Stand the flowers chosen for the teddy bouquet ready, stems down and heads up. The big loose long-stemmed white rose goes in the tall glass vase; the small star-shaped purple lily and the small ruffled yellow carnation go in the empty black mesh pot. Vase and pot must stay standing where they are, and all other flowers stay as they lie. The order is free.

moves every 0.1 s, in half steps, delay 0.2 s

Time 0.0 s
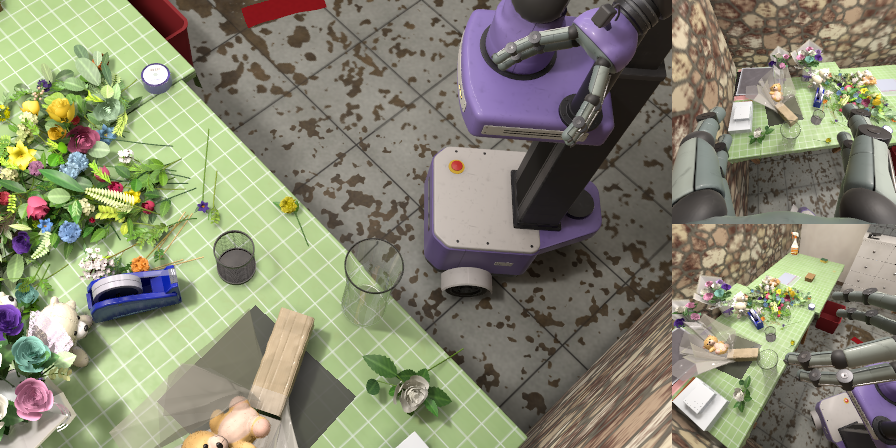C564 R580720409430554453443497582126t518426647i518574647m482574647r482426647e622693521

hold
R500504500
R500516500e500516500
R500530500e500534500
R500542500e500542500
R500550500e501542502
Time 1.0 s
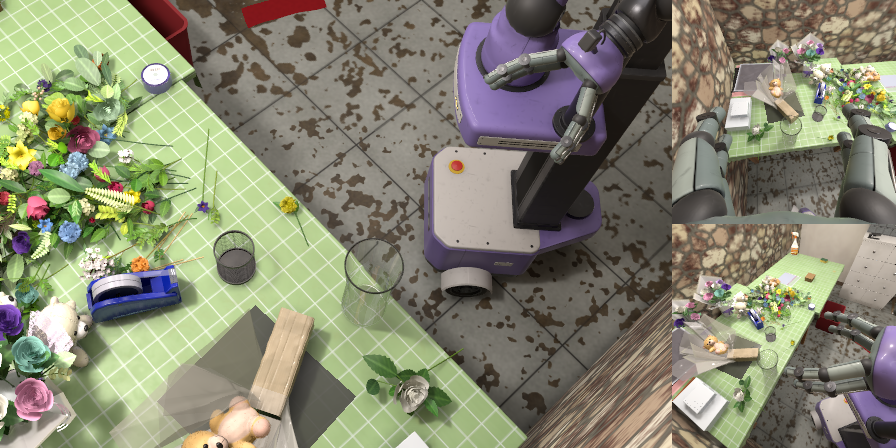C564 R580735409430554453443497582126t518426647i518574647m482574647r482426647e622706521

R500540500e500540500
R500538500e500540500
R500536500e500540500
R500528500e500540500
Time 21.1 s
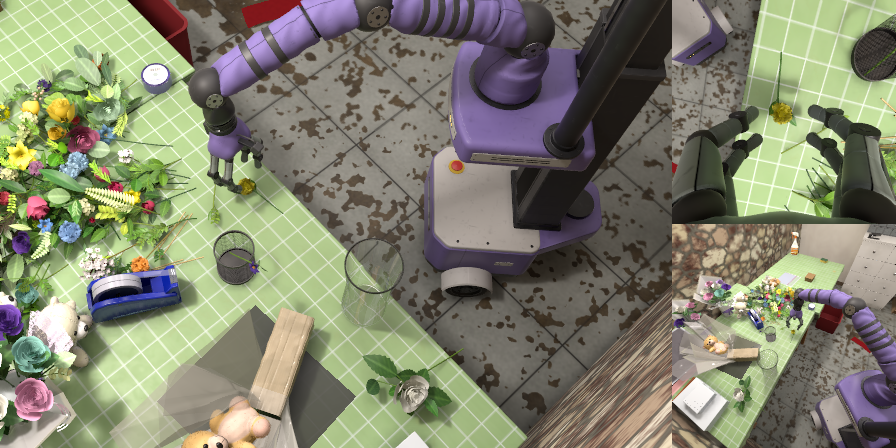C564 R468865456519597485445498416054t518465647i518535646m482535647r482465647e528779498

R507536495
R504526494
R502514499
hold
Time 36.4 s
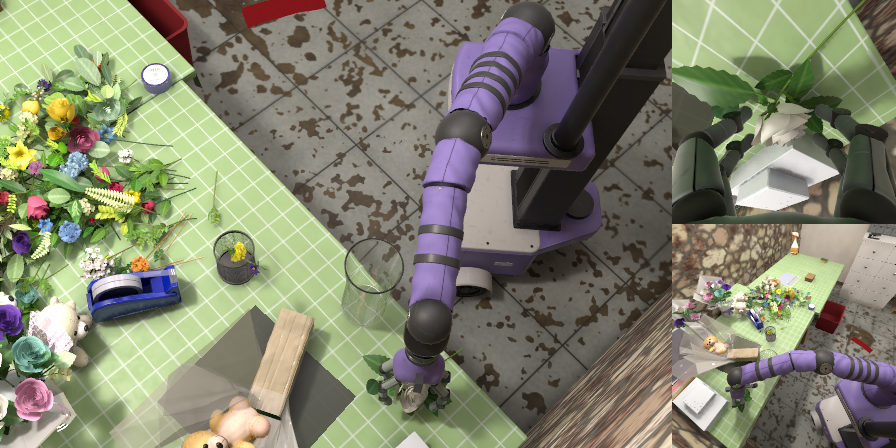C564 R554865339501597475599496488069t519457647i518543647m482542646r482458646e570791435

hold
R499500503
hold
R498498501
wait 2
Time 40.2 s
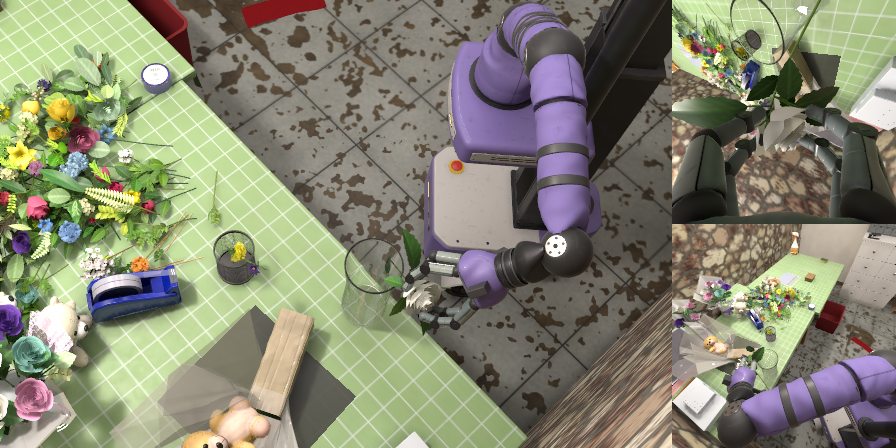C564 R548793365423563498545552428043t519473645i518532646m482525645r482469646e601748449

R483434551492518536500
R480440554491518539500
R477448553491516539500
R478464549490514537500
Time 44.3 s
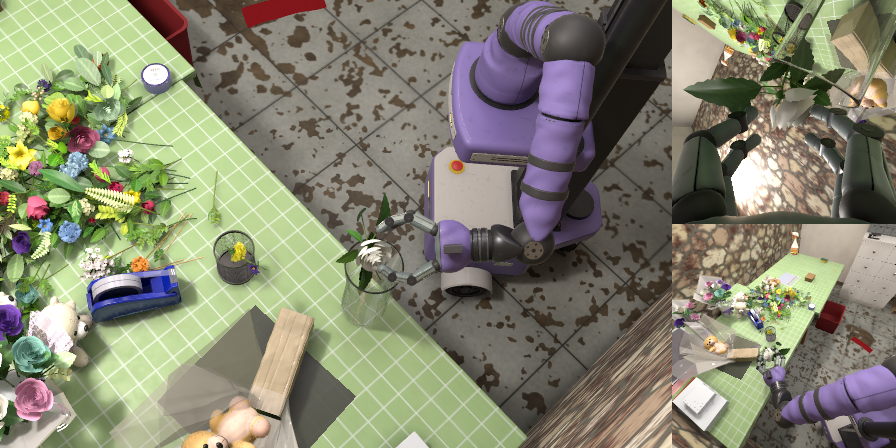C564 R537813391403523503509549413065t519460646i518541647m482537646r482460646e606745452

Ri500499500m500502500
hold
hold
R519486498
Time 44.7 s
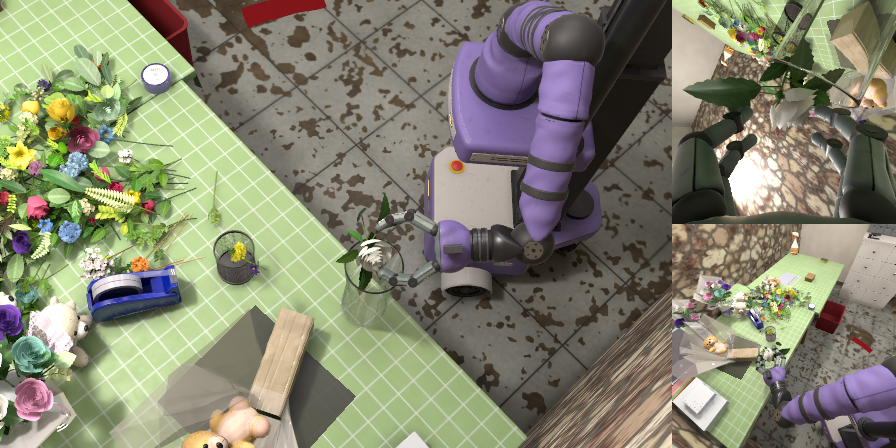C564 R537813391403523503509549413068t519458646i518542646m482542646r482458646e606745452

R540474498
R555464500
R561458500
R566450497
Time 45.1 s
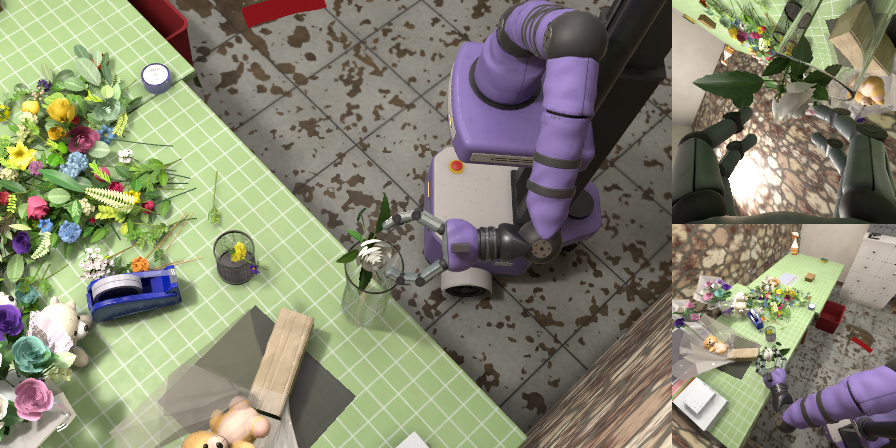C564 R543809390403523502509549413068t519458646i518542646m482542646r482458646e609743454

R570444496
R570440496
R567440499
R556450498
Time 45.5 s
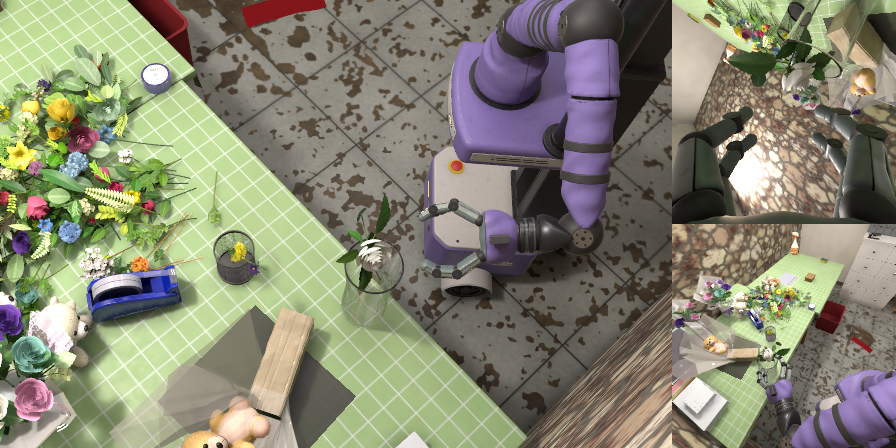C564 R557798390403523502509549413068t519458646i518542646m482542646r482458646e615738459

R539464498
R519482498
hold
R500500500
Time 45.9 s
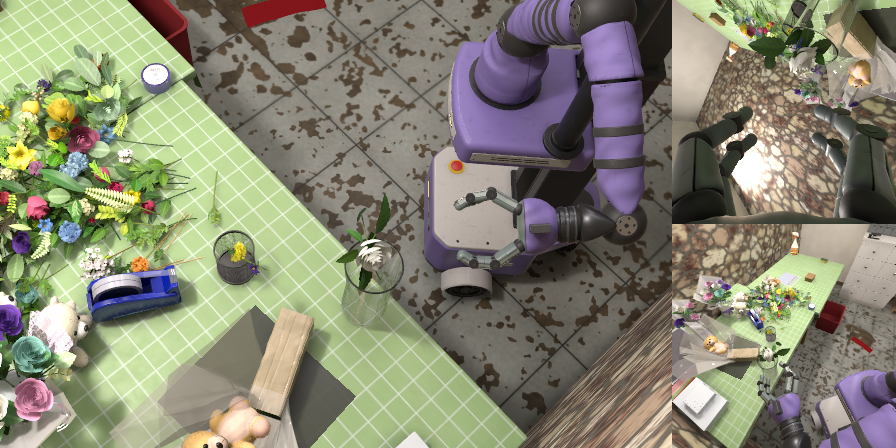C564 R568788390403523502509549413068t519458646i518542646m482542646r482458646e617737462

hold
hold
hold
hold
hold
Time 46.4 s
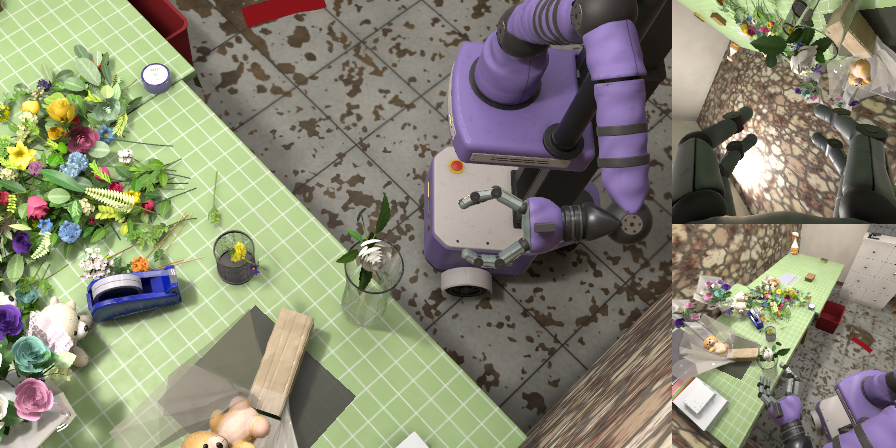C564 R568788390403523503509549413068t519458646i518542646m482542646r482458646e617737462

hold
hold
R498500501
R498500501
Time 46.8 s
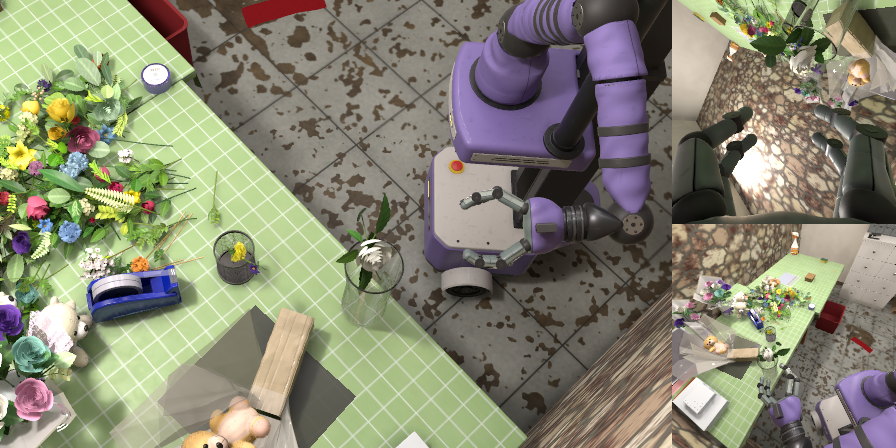C564 R569788389403523502509549413068t519458646i518542646m482542646r482458646e618737461

hold
R498500501
hold
hold
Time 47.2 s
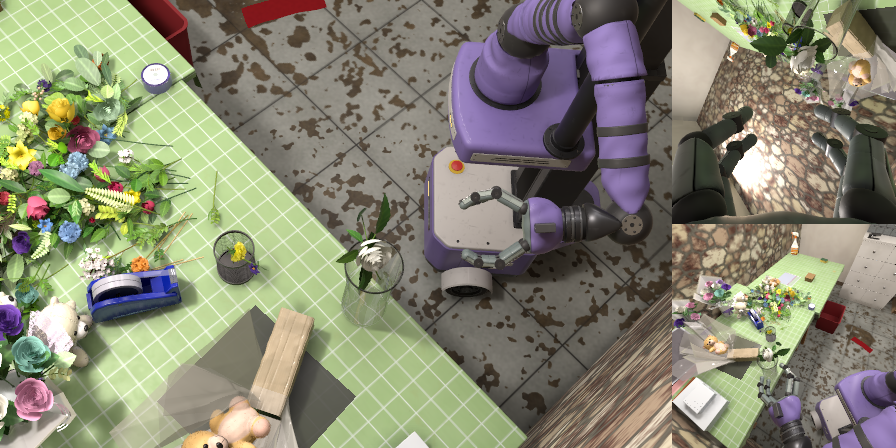C564 R568788390403523503509549413068t519458646i518542646m482542646r482458646e618737461

hold
hold
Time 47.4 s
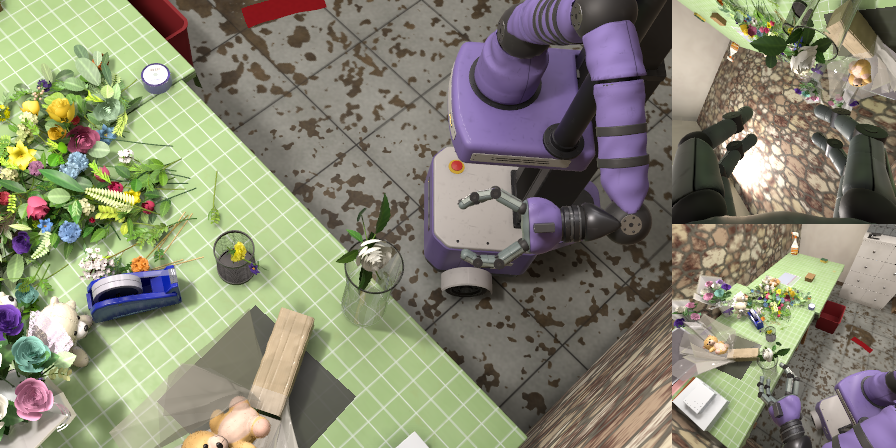C564 R568788390403523503509549413068t519458646i518542646m482542646r482458646e617737461

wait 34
R506500499
hold
hold
hold
hold
R496498502
hold
hold
R504500498
hold
hold
hold
hold
R500500500
hold
hold
hold
hold
hold
hold
hold
hold
hold
hold
hold
hold
hold
hold
hold
hold
hold
hold
hold
hold
hold
hold
hold
hold
hold
hold
hold
hold
hold
hold
hold
hold
R500498500
hold
hold
hold
hold
R499500503
hold
R500500500
R502500499
hold
hold
hold
hold
hold
hold
hold
hold
hold
hold
hold
hold
hold
hold
hold
hold
R502500499
done
